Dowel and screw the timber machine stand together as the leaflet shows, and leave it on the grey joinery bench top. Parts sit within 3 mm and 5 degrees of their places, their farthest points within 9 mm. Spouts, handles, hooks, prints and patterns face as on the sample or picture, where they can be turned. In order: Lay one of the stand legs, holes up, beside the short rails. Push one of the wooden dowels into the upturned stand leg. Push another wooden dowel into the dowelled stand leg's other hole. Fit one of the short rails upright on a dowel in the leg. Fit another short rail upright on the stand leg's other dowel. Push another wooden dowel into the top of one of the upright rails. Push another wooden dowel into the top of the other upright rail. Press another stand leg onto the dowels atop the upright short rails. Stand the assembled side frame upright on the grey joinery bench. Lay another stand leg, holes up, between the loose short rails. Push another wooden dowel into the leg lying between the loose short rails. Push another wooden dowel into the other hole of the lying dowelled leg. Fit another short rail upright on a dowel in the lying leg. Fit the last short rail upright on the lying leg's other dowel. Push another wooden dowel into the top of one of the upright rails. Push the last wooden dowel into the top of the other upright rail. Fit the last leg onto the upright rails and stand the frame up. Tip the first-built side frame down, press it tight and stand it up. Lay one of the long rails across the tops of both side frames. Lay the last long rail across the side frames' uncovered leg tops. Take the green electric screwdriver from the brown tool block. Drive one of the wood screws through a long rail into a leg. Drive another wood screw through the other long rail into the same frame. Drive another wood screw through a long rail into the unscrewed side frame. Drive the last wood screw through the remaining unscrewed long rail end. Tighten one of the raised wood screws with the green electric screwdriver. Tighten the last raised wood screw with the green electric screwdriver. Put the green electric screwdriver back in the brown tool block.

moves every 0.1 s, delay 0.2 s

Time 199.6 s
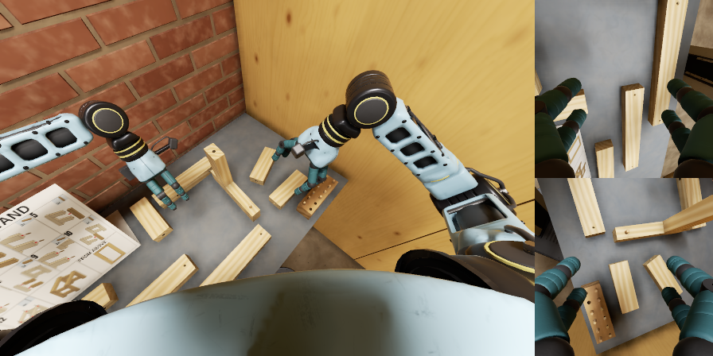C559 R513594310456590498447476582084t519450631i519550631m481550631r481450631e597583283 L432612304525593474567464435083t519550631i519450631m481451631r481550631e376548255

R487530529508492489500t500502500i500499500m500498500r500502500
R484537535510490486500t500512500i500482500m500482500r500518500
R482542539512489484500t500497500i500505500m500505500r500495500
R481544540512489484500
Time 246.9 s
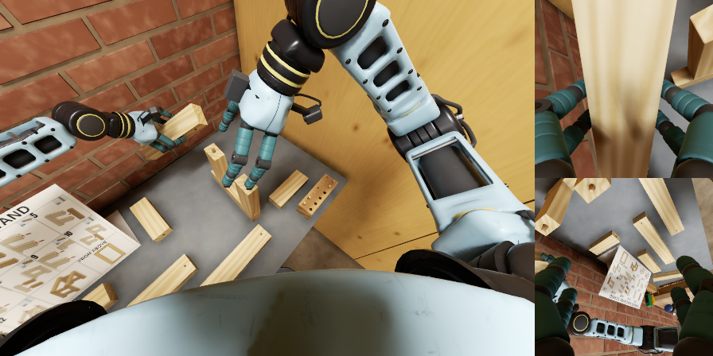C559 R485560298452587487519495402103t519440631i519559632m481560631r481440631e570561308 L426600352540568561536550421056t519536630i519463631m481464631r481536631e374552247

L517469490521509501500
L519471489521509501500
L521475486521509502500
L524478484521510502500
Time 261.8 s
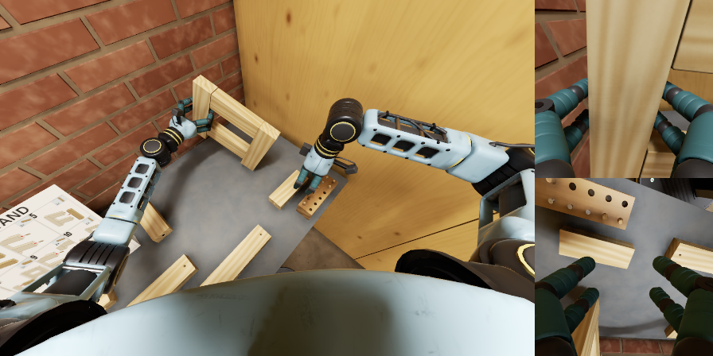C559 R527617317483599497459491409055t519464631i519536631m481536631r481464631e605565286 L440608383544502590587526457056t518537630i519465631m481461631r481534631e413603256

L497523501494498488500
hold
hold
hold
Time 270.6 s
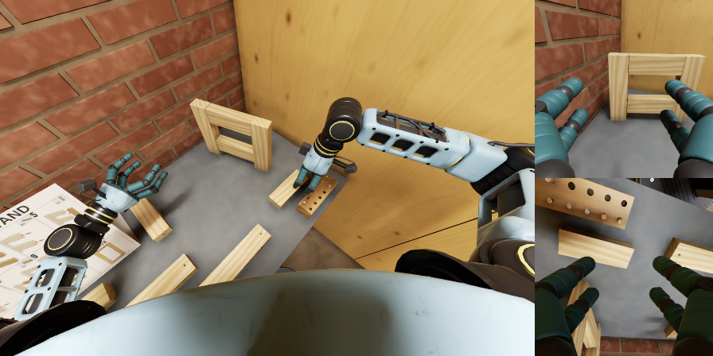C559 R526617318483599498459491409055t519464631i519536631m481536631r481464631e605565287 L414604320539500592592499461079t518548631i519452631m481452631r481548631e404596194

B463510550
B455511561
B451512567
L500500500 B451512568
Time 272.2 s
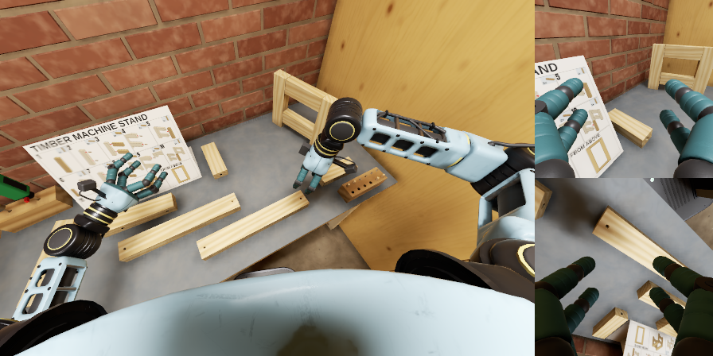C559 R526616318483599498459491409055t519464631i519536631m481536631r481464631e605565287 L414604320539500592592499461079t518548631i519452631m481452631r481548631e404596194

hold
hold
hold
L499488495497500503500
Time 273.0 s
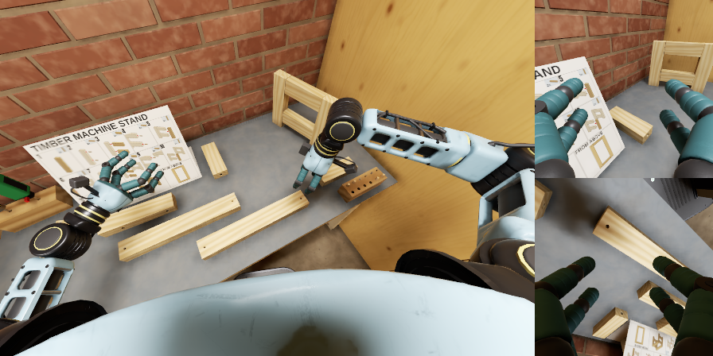C559 R526617318483599498459491409055t519464631i519536631m481536631r481464631e605565287 L412598317539509592592502460079t518548631i519452631m481452631r481548631e396587190

L484495449484502513500e519473463
L479506446482500513500e534490465
L475514446481499512500e539500471
L471520448479498511500e537507479
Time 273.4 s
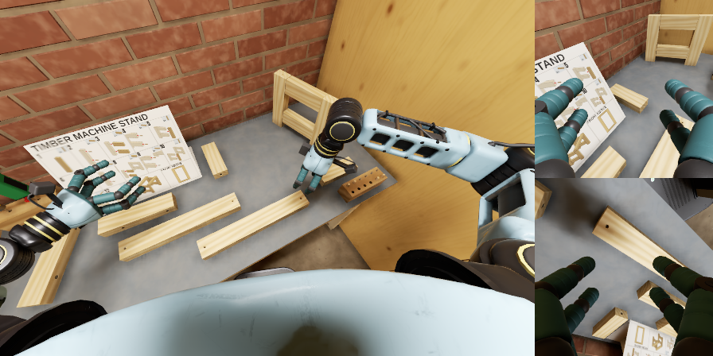C559 R526616318483599498459491409055t519464631i519536631m481536631r481464631e605565287 L408595303539528587590507457079t518548631i519452631m481452631r481548631e396575181

L469525451479497510500e534512487
L466528453479496509500e529516494
L465531456479494508500e524519500
L462533459478493507500e517522506
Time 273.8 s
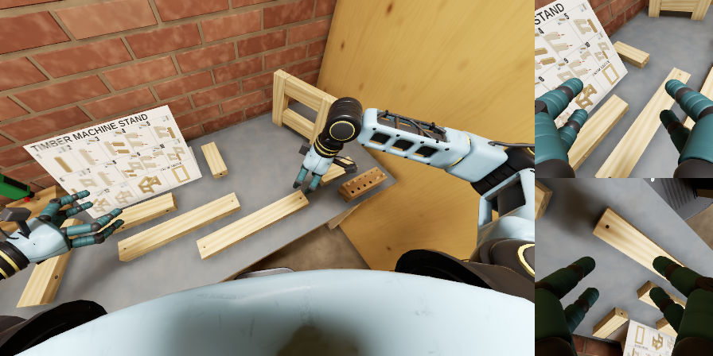C559 R526616318483599498459491409055t519464631i519536631m481536631r481464631e605565287 L396604283531556577590509458079t518548631i519452631m481452631r481548631e412578172

L460535463478492506500e511525512
L458536467478491505500e505527517
L456538470479490505500e501529522
L454539474479489504500e493523522
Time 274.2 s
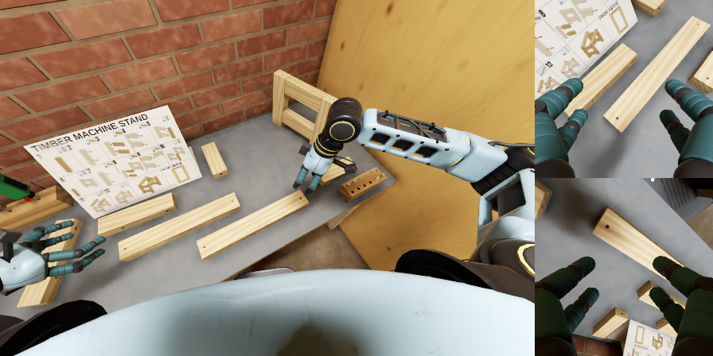C559 R526617318483599498459491409055t519464631i519536631m481536631r481464631e605565287 L382616270519575563593506464079t518548631i519452631m481452631r481548631e417586175

L452539478480488503500e482511519
L450538483480488503500e472501517
L449537487480487503500
L447535491480487502500
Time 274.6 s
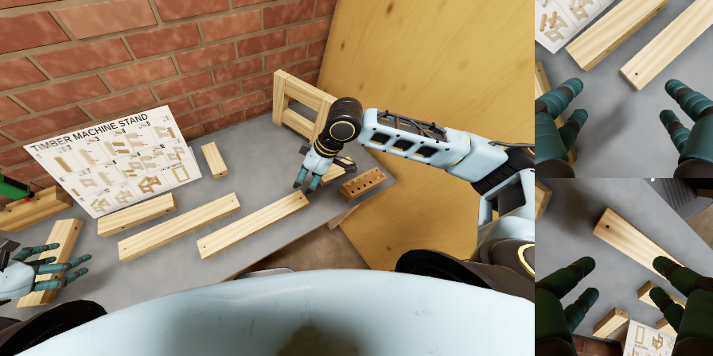C559 R526616318483599498459491409055t519464631i519536631m481536631r481464631e605565287 L365629262509589545597503475079t518548631i519452631m481452631r481548631e412591182

L445534494481486501500
L443533498482485501500
L443531501482485501500
L443528504482485500500
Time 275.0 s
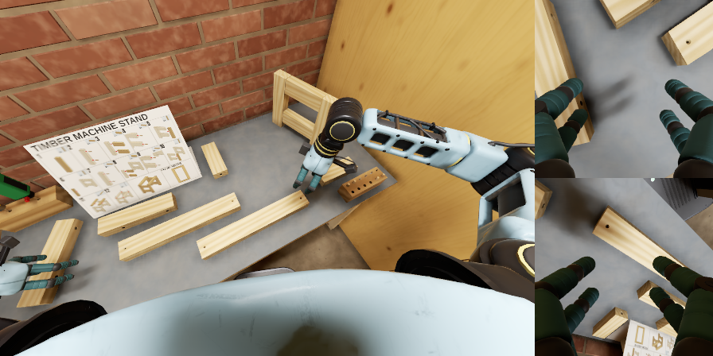C559 R526616318483599498459491409055t519464631i519536631m481536631r481464631e605565287 L346642260503597525600500491079t518548631i519452631m481452631r481548631e398589191

L445524506483486500500
L454519505486488501500
L465514503490491501500
L480508501494494501500
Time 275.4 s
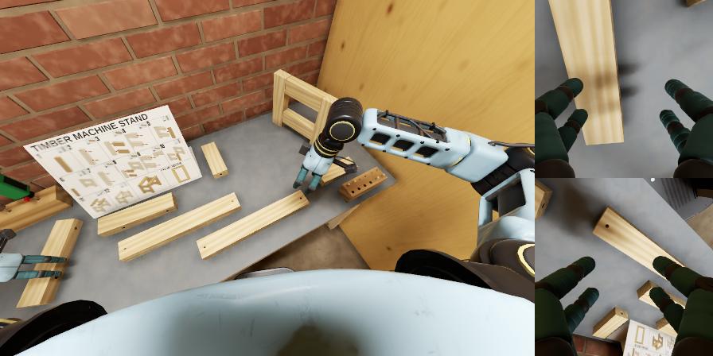C559 R526616318483599498459491409055t519464631i519536631m481536631r481464631e605565287 L327651261501600506600498508079t518548631i519452631m481452631r481548631e384584209

hold
hold
hold
hold
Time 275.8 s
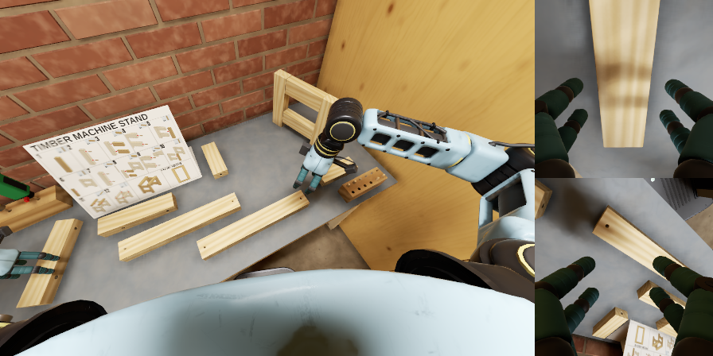C559 R526616318483599498459491409055t519464631i519536631m481536631r481464631e605565287 L321653261500600500599499513079t518548631i519452631m481452631r481548631e381582216

hold
hold
L502499500
hold
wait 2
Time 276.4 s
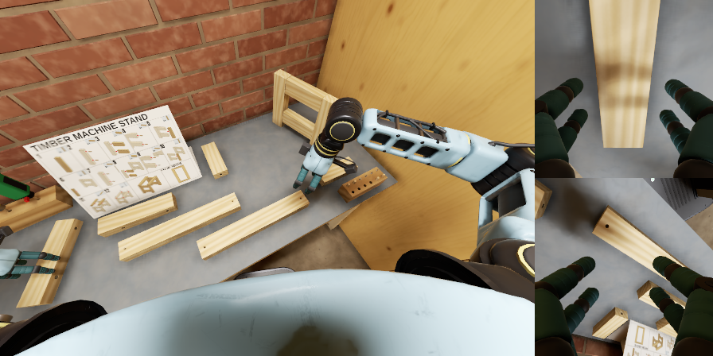C559 R526616318483599498459491409055t519464631i519536631m481536631r481464631e605565287 L322653262500600500599500513079t518548631i519452631m481452631r481548631e381583216

L501509498
L501518498500500501500t500493500i500506500m500505500r500494500
L501525498t500487500i500512500m500511500r500488500
L501525498t500487500i500512500m500511500r500488500
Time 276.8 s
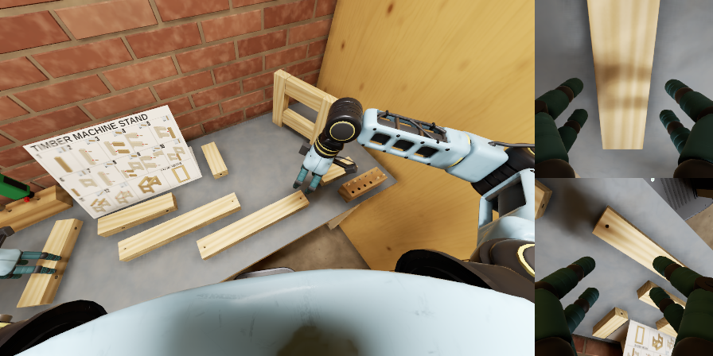C559 R526616318483599498459491409055t519464631i519536631m481536631r481464631e605565287 L322656262500600500599500513077t518547631i519453631m481453631r481547631e382583217

L501517499t500495500i500505500m500510500r500495500
Li500499500m500504500r500495500
Lt500490499i500515498m500514498r500486498
Lt500471492i500543486m500541487r500459486
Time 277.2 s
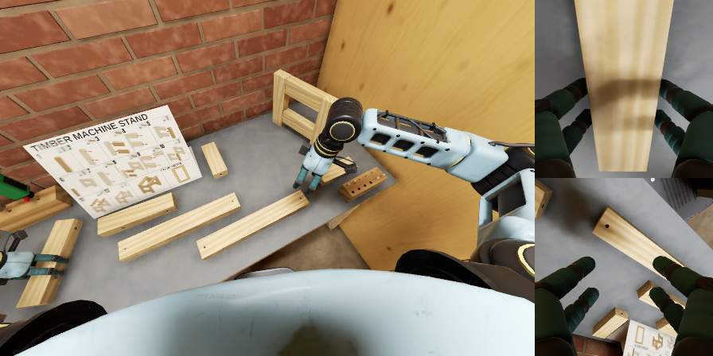C559 R526616318483599498459491409055t519464631i519536631m481536631r481464631e605565287 L322663261500600500599500513061t518538631i519461631m481461631r481538631e383585220

Lt500457481i500561465m500560466r500441466
Lt500458482
L501499499500500500500t501464486i500555473m500554473r500448474
Lt501470491i500548481m500547481r500456482
Lt500475493i500541486m500541486r500462487
Lt500478495i500537489m500536489r500466490
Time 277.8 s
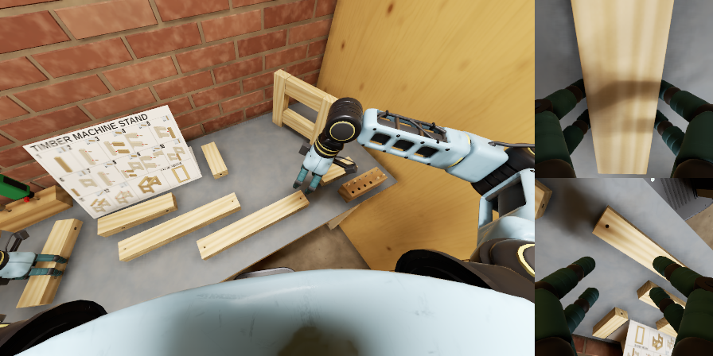C559 R526616318483599498459491409055t519464631i519536631m481536631r481464631e605565287 L322663261500600500599501513056t518535630i519463631m481463631r481535631e383586220

Lt500479496i500534491m500534491r500469491
L500499499t500480496i500533491m500532491r500470492
Lm500532492
L500498499t500479496i500534491m500533492
Li500535490m500534491r500468491
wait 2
R496499499503496501500i500499500m500499500r500501500 L501488499500501500500
R490498499507492502500 L503476499500502499500
R485497499511488504500 L508461502500505497500
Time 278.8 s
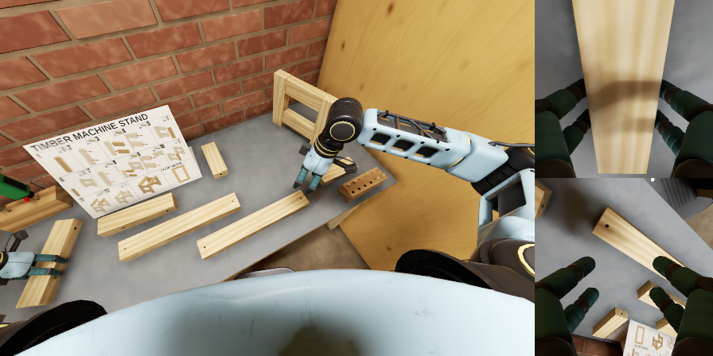C559 R526616318483599498459491409055t519464631i519536631m481536631r481464631e605565287 L322663261500600500599500513056t518535630i519463631m481463631r481535631e383585220

R484497499513486505500 L516452504500508495500e494485481
R483497499514485505500 L528448509500511494500e496486480
R483498499515484505500 L540450513499512493500e499490481
R483498499515484505500 L550456517499513492500e501495486
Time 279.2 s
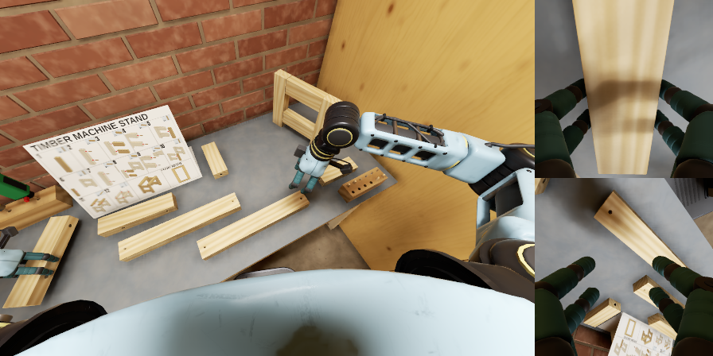C559 R521616318479597508472502404055t519464631i519536631m481535631r481465631e605565287 L325650262503600499600497506056t518535630i519463631m481463631r481535631e381581213

R483498499515484505500 L556464519498513492500
R483498500515484505500 L559470521497513492500
R483499500515484505500 L561475522497513492500e497495501
R483499500514484505500 L562478522496513491500e491486504
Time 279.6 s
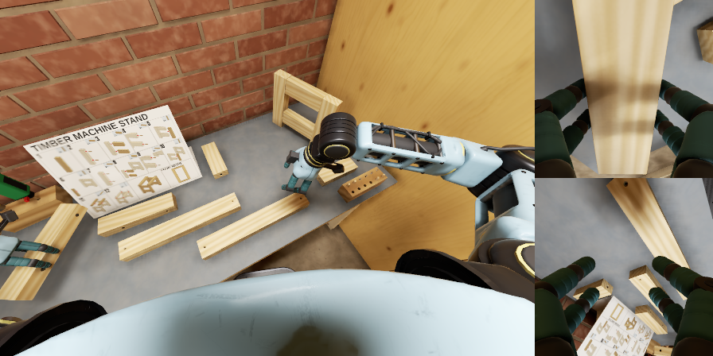C559 R515615318472594519489516402055t519464631i519535631m481535631r481465631e604566287 L339637267510599497599490493056t518535630i519463631m481463631r481535631e382580209

R483499500514484505500 L564482522495513491500e486477509
R483500500514484505500 L565484523494512490500e483474517
R483501501515483505500 L565486524493512490500e480466526
R484502501514483504500 L565488524492512489500
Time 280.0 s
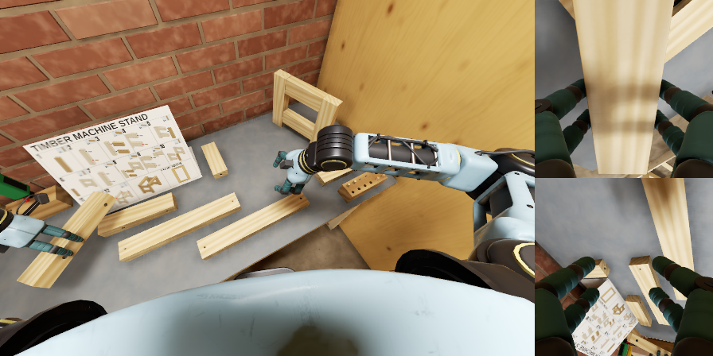C559 R508615319462588528506533406055t519464631i519535631m481535631r481465631e604568287 L360630275517598489596481478056t518535630i519463631m481463631r481535631e379576210

R484502502514483504500 L564489523490510489500e488480540
R484504503514484505500 L563490522490509489500
R484505503514483505500 L563491523489509489500e510529546
R485507503514483505500 L565492525489510488500e515532551
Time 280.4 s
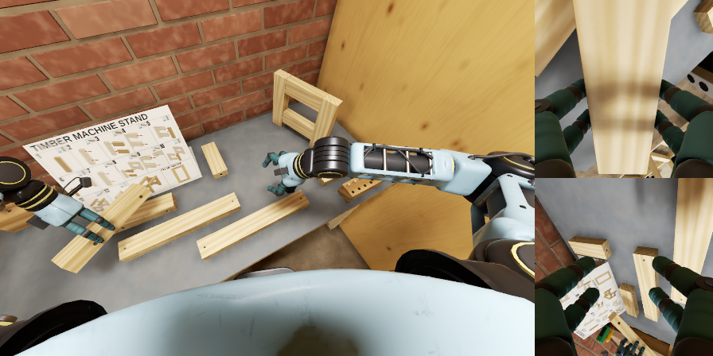C559 R501615320451580534525551417055t519464631i519535631m481535631r481465631e603570287 L385626284527593474588465467056t518535630i519463631m481463631r481535631e373567224

R486508504514483504500 L566493526488511488500e518525556
R487510504512485504500 L566494526488510488500e521518557
R489510504510487504500 L565495525488509488500e523512555
R493507502507492503500 L565496524489508489500e525506554
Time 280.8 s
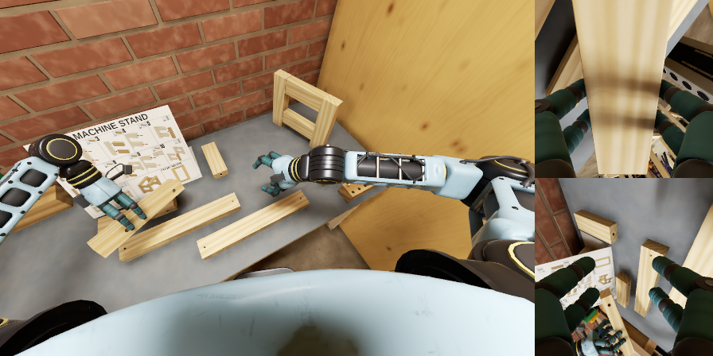C559 R495617321441572536536564432055t519464631i519535631m481535631r481465631e603571286 L405624291534585459579451464056t518535630i519463631m481463631r481535631e378576237

L564496523491506491500i500534491r500469491e525501551
L564497523495503494500e525496546
R501499499 L564498523e525493542
L565499523e529496538
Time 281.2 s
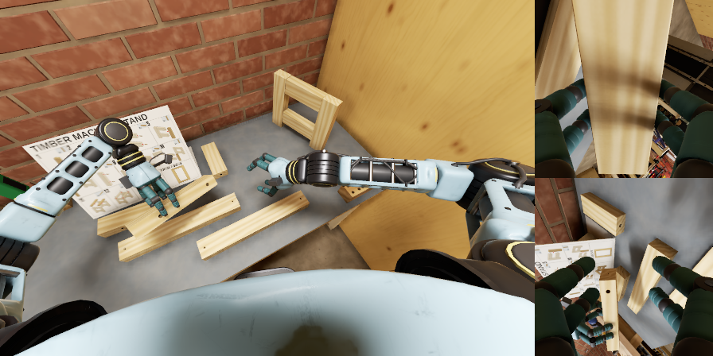C559 R492620322434566535541571443055t519464631i519535631m481535631r481465631e602573286 L430622300539572443568435465056t518535630i519463631m481463631r481535631e388578260

L565500523e535502536
L564501522e539505533
L562502521
L553502518
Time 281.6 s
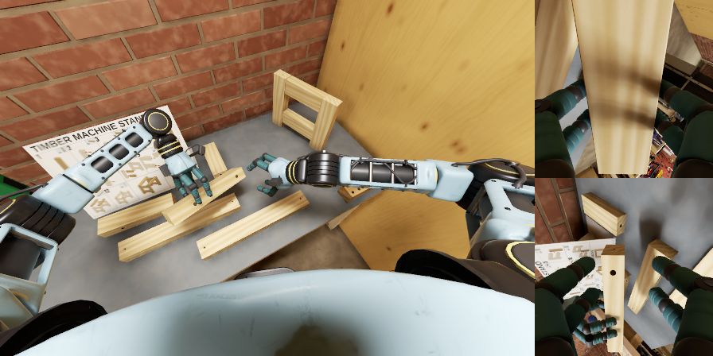C559 R492620322434566535541571443055t519464631i519535631m481535631r481465631e602573286 L450623308540571441567434465056t518535630i519463631m481463631r481535631e396578270

L541502513
L525501507
hold
hold
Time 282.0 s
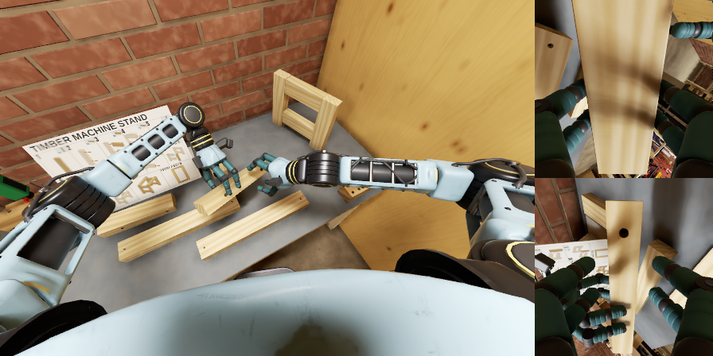C559 R492620322434566535541571443055t519464631i519535631m481535631r481465631e602573285 L468623314539571441567434465056t518535630i519463631m481463631r481535631e409579279

hold
hold
hold
hold
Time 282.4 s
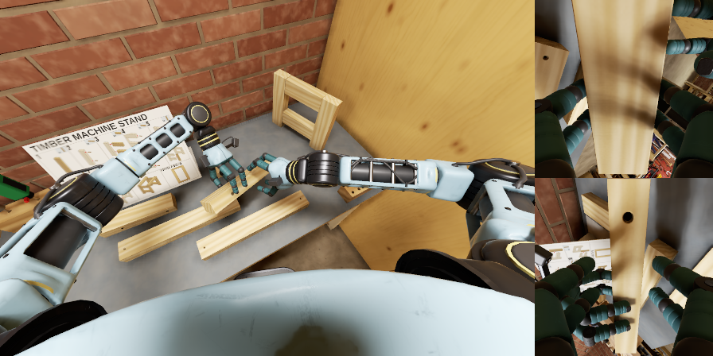C559 R492620322434566535541571443055t519464631i519535631m481535631r481465631e602573286 L471624315540571442567434465056t518535630i519463631m481463631r481535631e411579280

R497505500499500501500
R493510502
R489514504
R486514505t500506500i500494500m500494500r500506500
R486514505t500512500i500488500m500488500r500512500
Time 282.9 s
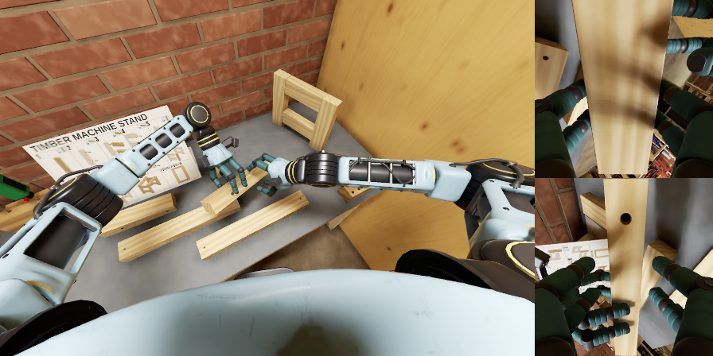C559 R491621323434566535540571442055t519464631i519535631m481535631r481465631e601574286 L471624315540571442567434465056t518535630i519463631m481463631r481535631e411579280

R488512505500500500500t500512500i500488500m500488500r500512500
R492508503t500506499i500491499m500491499r500509499
Rt500519492i500470488m500471488r500530488
Rt500531485i500455474m500455474r500545474 Lm500533492
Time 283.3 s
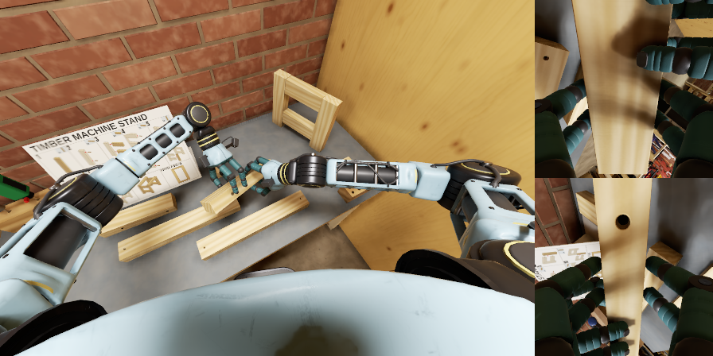C559 R486627325433566534540571442035t519475632i519526631m481526631r481474631e596578288 L471624315540571442567434465056t518535630i519462631m481463631r481535631e411579280

Rt500534482i500452468m500452468r500548468
Rt500535481i500450464m500450465r500549464 Lt500480496i500533491m500532492r500470492
hold
Rt500534482r500549465
hold
Lt500481496
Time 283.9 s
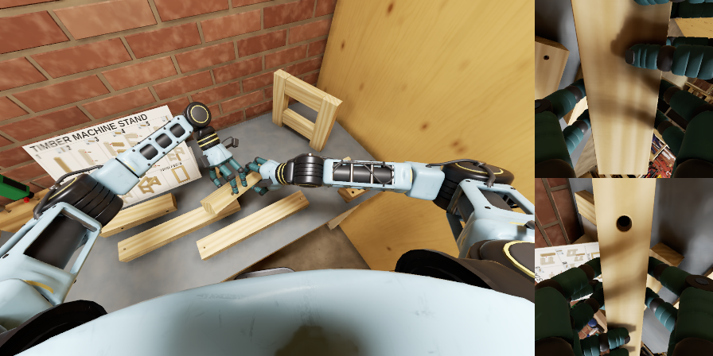C559 R486627326433566534540570442030t519477630i519524631m481524630r481477630e595578289 L471624315540571442567434465057t518535630i519462631m481462631r481535631e411579280

L500499499t500485497i500525495m500525495r500478495
Lt500495499i500509499m500508499r500492499
Lt500501500i500499500m500499500r500501500
Lt500503500i500497500m500497500r500503500
Lt500505500i500496500m500496500r500505500
Lt500512500i500490500m500490500r500512500
Lt500510501i500490500m500490500r500510500
Li500495500m500495500r500507500
Lt500501500i500501500m500501500r500502500
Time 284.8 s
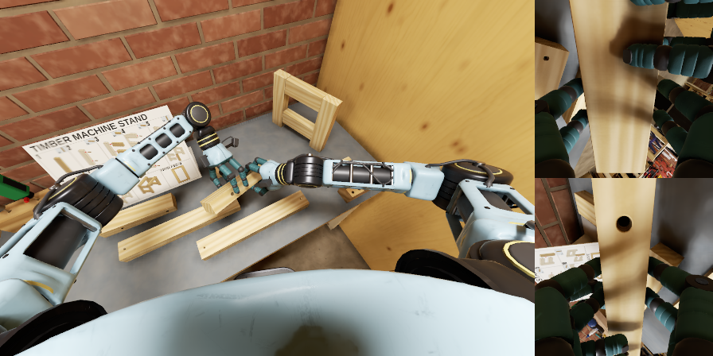C559 R485628326433566534540571442030t519477630i519524631m481524630r481477630e595578289 L471624315540571442566434465077t518546631i519452631m481452631r481545631e411579280

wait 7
Rt500533483
hold
hold
L494491506
L489482513500501500500
L485475519502505501500
L483475520504510502500e509472517
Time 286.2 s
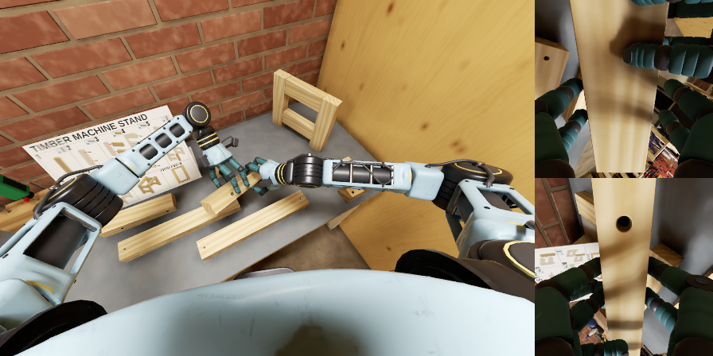C559 R485628326434566534540571442030t519477630i519524631m481524630r481477630e595578289 L470622316540571442566434465078t518546631i519453631m481453631r481547631e411578281

L481480518506515502500e509467518
R502498498 L478486516508518503500t500504500i500497500m500497500r500503500e508467516
R512496494 L475493513509520503500e508473513
R523494491499501501500 L473498511509521504500t500503500r500503500e506478508
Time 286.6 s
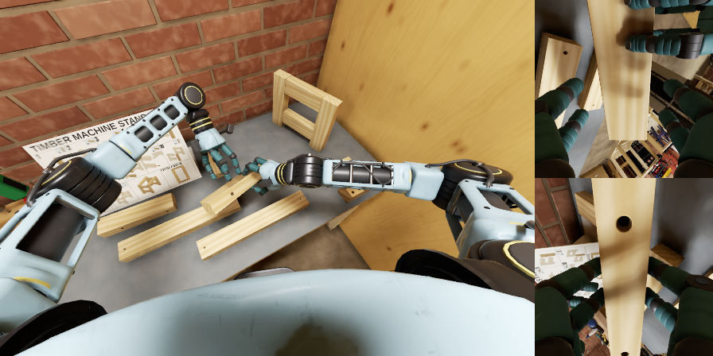C559 R485628326434566534540571442030t519477630i519524631m481524630r481477630e595578288 L464615323532574441562437454078t518547631i519453631m481453631r481547631e414568287

R530494489496506502500 L472502509509521504500e504483506
R529495489493512503500 L472505507509521504500e500485503
R525497491490516504500 L471508506509521503500e498488503
R521497492488519504500 L470510505509521503500e494490500
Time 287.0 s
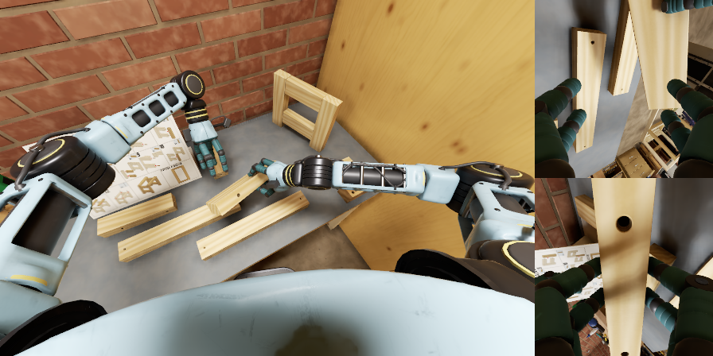C559 R492626324434566535539570440030t519477630i519524631m481524630r481477630e601575285 L455615327517581443552444436083t518550631i519450631m481451631r481549631e415562289

R519498493488520504500 L470511504509521503500e492493499
R518498493487520504500 L470511503509521504500
R518499494487519504500 L471511502509521504500
R519498495487519503500 L471511501509521504500
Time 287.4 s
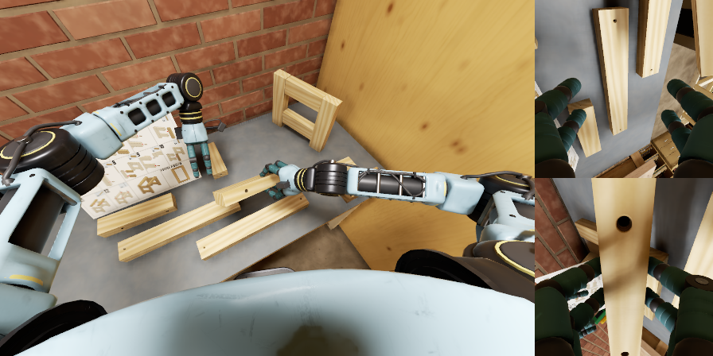C559 R500626321439568540521563425030t519477630i519524631m481524630r481477630e606575279 L445618330500587450535453419084t518550631i519450631m481450631r481550631e412559289

R519498495488519503500 L470511500509521504500
R519499495487520503500 L469510499509521504500
R518499496487520503500 L468510497509521503500
R519500497487520502500 L467510496509521503500
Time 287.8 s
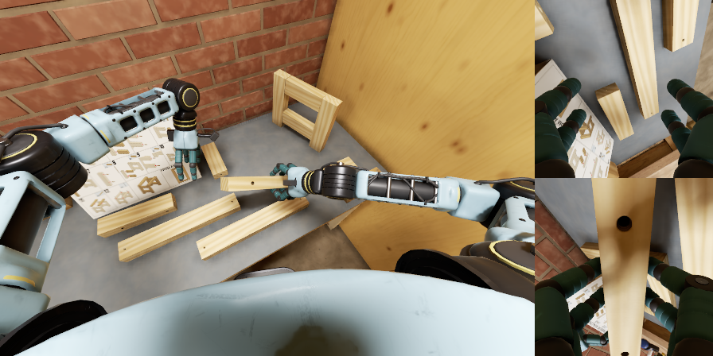C559 R508626320447573543497549413030t519477630i519524631m481524630r481477630e610573274 L433623331483591463512465407084t518550631i519450631m481450631r481550631e404558285

R519500499487519502500 L467510495509521503500
R517501502487519502500 L468509494508520504500
R512503508487519501500 L471507493508518504500
R505504512487520501500 L475506492506515503500e481494484
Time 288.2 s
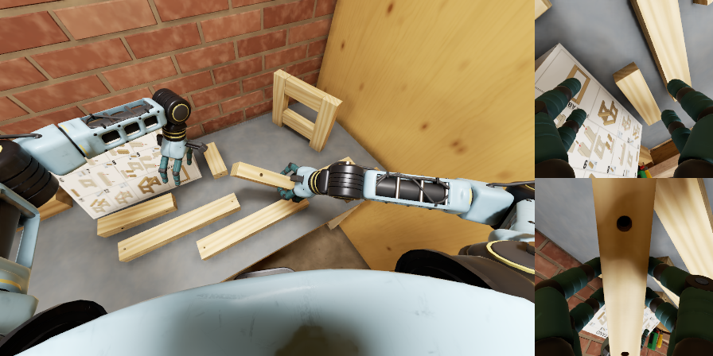C559 R515626319455579542474534410030t519477630i519524631m481524630r481477630e612572273 L421627331472594480489476404084t518550631i519450631m481450631r481550631e395557279

R497504515487520500500 L484504494504510502500e487496488
R490504515488520500500 Le495496496
R486504514488519500500
R485504513488520500500
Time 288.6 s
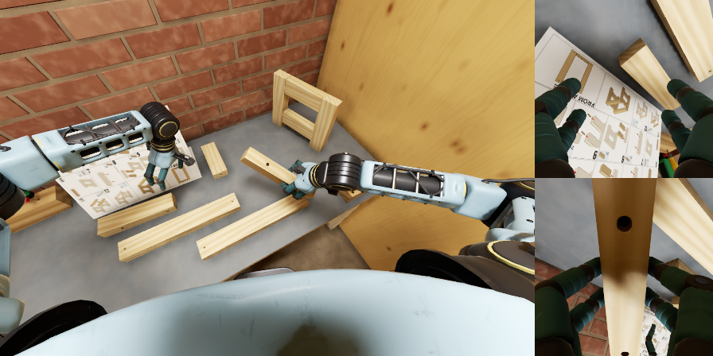C559 R517628324465585539452519414030t519477630i519524631m481524630r481477630e607576278 L413629329466594492473482405084t518550631i519450631m481450631r481550631e389555274

R484503512488520500500
R483503511488520499500
R482503511489520499500
R482503511489520498500t500532484m500451464r500548465
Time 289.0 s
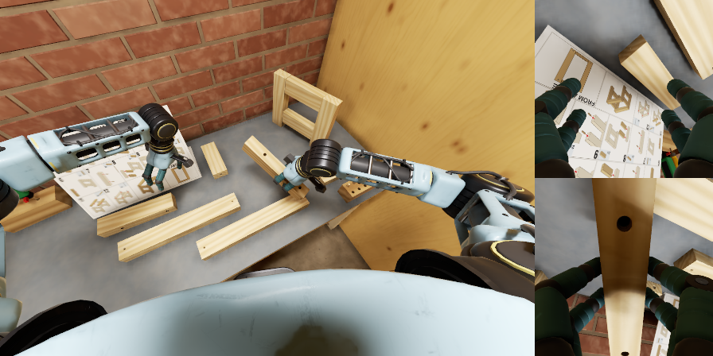C559 R512630328473590533435508424030t519477630i519524631m481524630r481477630e599580283 L413629329466594492473482406084t518550631i519450631m481450631r481550631e389555274

R483503511489520498500
R483504510489520498500
R483504510490520498500
R482504509490520498500
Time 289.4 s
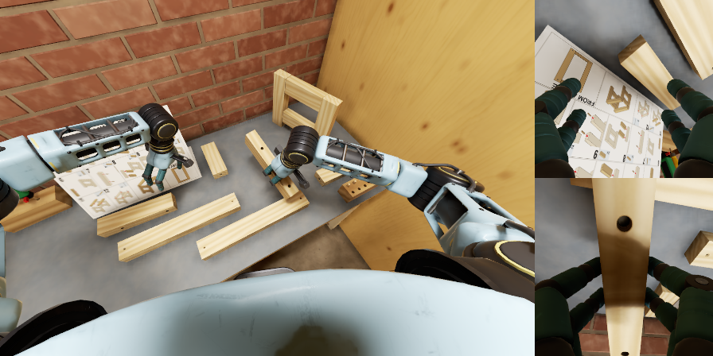C559 R506631332483595525419500442030t519477630i519524631m481524630r481477630e587585290 L413629329466594492473482406084t518550631i519450631m481450631r481550631e390555274

R482505509490521498500
R482506509491521497500
R483507509491521497500
R483508508491521497500
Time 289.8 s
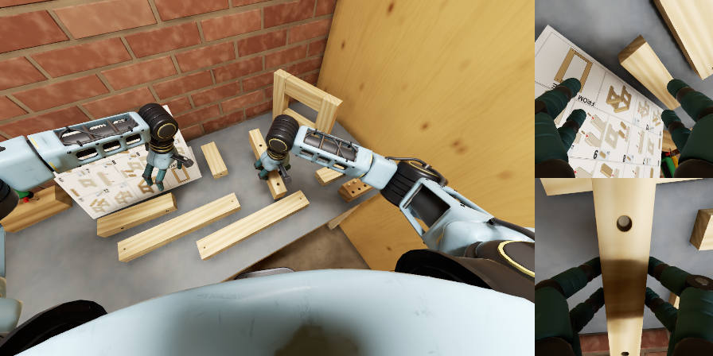C559 R500634336491598515407497464030t519477630i519524631m481524630r481477630e574587295 L413629329466594492473482406084t518550631i519450631m481450631r481550631e390555274

R484510507491521498500
R485514506492520498500
R488525504495515498500
R491535501
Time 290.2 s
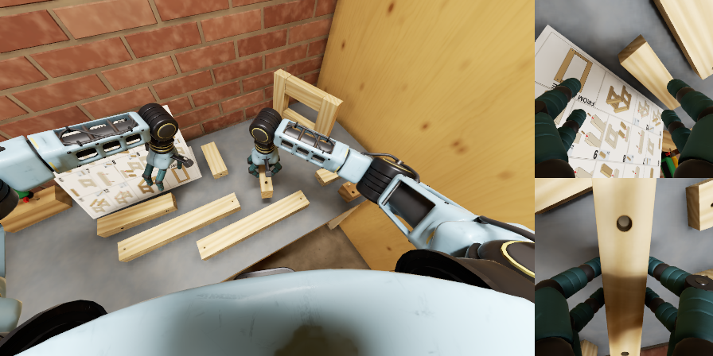C559 R494638339498600503400498493030t519477630i519524631m481524630r481477630e559587297 L413629329466594492473482406084t518550631i519450631m481450631r481550631e390555274

R495539499500503500500
R499535497
R501522498
hold
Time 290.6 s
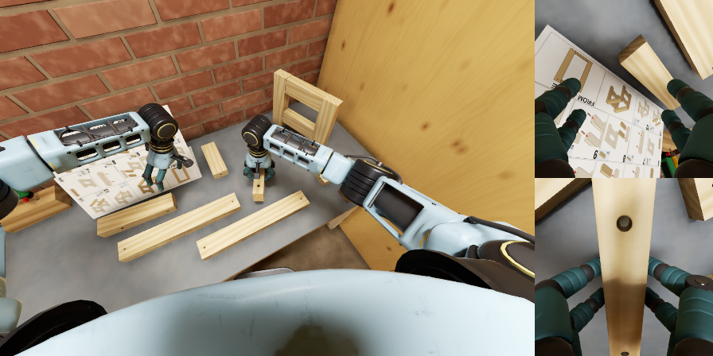C559 R490648340499600499400500503030t519477630i519524631m481524630r481477630e554589296 L413629329466594492473482406084t518550631i519450631m481450631r481550631e390555273

R501501499i500450463m500450463r500549464
hold
hold
hold
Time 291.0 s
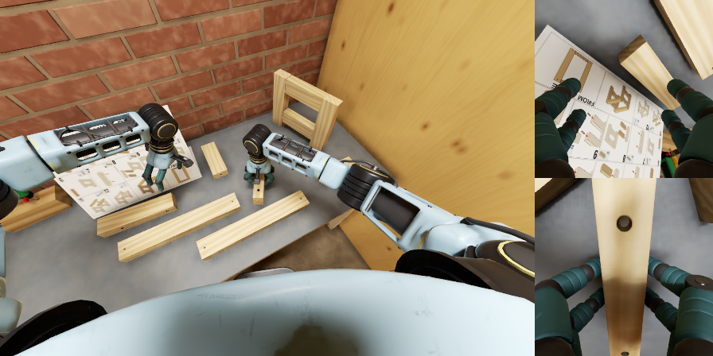C559 R490654340499600499400499503030t519477630i519524631m481524630r481477630e552590295 L413629329466594492473482406084t518550631i519450631m481450631r481550631e390555274

R502498499501500500500
R502498500
hold
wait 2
R501502499502500500500 L501499499
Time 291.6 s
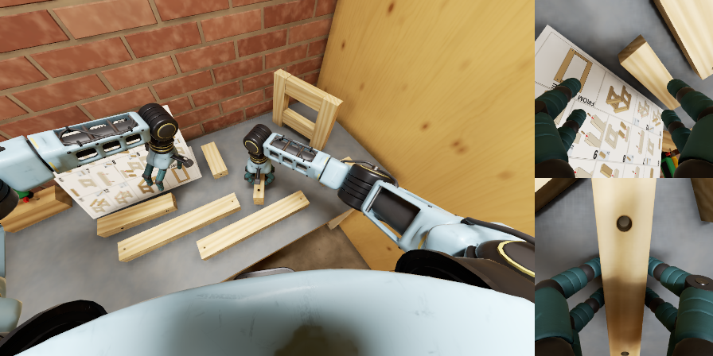C559 R491654340499600499400499503030t519477630i519524631m481524630r481477630e553590295 L413629329466594492473482406084t518550631i519450631m481450631r481550631e390555274

R501505499
R501508498502500500500
R501509498t500525490i500458476m500458476r500541476
Rt500509498i500484495m500484495r500516495
R501502499t500499500i500501500m500501500r500499500
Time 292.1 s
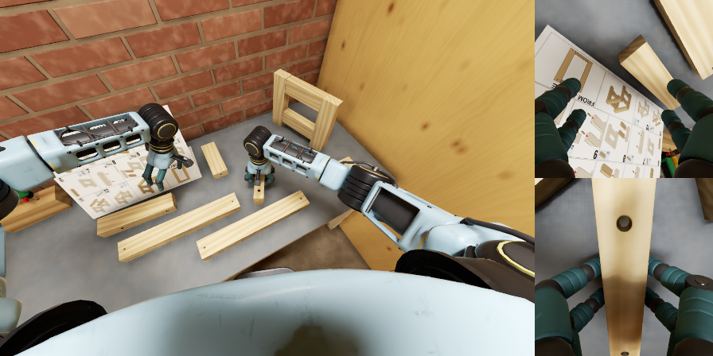C559 R491656340499600501400499503030t519477630i519524631m481524630r481477630e553591294 L413629329466594492473482406084t518550631i519450631m481450631r481550631e390555274

Rt500497500i500503500m500503500r500497500 L501499499
Rt500495500i500505500m500504500r500495500
Rt500490500i500509500m500509500r500489500
Rt500491501i500509500
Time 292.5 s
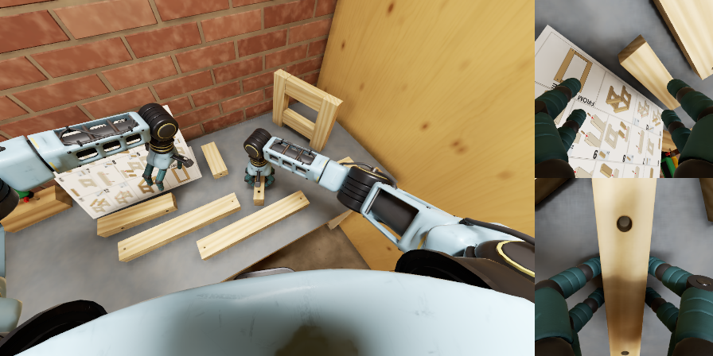C559 R491657340499600501400499503036t519474630i519527631m481527631r481474631e553591294 L413629329466594492473482406084t518550631i519450631m481450631r481550631e390555274

Rt500494501i500506500r500494500
Ri500502500
Rm500501500
hold
